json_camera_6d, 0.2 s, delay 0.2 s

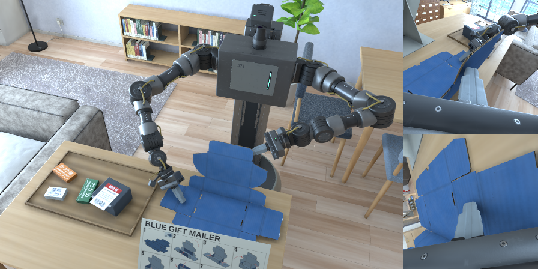R -85 282 1460, 51 86 6, -68 36 64, 0. L 200 73 1360, -93 35 11, -17 -68 71, 0. Base. Camera 1227, 1 -73 -69
{"right": {"position": [-0.085, 0.282, 1.460], "rotation": [-0.528, 0.364, -0.767, -0.682, 0.356, 0.639], "gripper": 0.000}, "left": {"position": [0.200, 0.073, 1.360], "rotation": [-0.324, -0.644, -0.693, -0.167, -0.682, 0.712], "gripper": 0.000}, "base": [0.000, 0.000, 0.000]}

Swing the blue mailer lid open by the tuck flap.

{"right": {"position": [-0.085, 0.290, 1.468], "rotation": [-0.526, 0.373, -0.764, -0.689, 0.340, 0.640], "gripper": 0.000}, "left": {"position": [0.154, 0.162, 1.267], "rotation": [-0.308, -0.603, -0.736, -0.341, -0.652, 0.677], "gripper": 0.000}, "base": [0.000, 0.000, -0.001]}
